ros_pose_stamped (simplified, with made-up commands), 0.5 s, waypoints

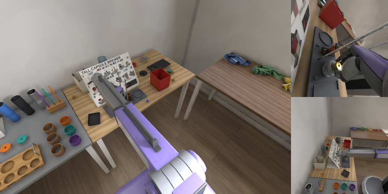R 717 -100 76, -30 -1 -95, -46 -88 15, 22, tips 14 29 122, 24 66 122, 6 66 123, -8 28 65, -17 31 57. Base. Camera 22 128 894, 55 -36 -75, -55 -84 0
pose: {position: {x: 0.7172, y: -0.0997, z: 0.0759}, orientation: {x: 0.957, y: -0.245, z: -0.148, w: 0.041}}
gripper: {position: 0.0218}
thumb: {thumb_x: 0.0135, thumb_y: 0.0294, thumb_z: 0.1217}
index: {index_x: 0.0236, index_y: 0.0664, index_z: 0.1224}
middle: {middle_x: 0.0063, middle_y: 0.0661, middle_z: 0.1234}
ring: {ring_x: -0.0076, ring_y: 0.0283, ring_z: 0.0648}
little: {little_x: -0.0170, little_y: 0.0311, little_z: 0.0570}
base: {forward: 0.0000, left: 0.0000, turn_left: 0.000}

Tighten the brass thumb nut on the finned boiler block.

pose: {position: {x: 0.7169, y: -0.0995, z: 0.0758}, orientation: {x: 0.984, y: 0.084, z: -0.125, w: 0.089}}
gripper: {position: 0.0276}
thumb: {thumb_x: 0.0136, thumb_y: 0.0270, thumb_z: 0.1218}
index: {index_x: 0.0235, index_y: 0.0685, index_z: 0.1227}
middle: {middle_x: 0.0062, middle_y: 0.0686, middle_z: 0.1236}
ring: {ring_x: -0.0076, ring_y: 0.0283, ring_z: 0.0658}
little: {little_x: -0.0165, little_y: 0.0313, little_z: 0.0575}
base: {forward: -0.0002, left: 0.0002, turn_left: 0.000}
